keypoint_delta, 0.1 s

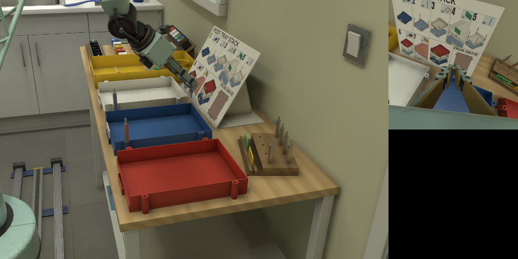R -2 518 1414, 61 71 36, 52 -1 -86, 12. Base. Camera 668, 1 44 90, 100 -2 0

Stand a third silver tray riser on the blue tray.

R474508529499498501488499523
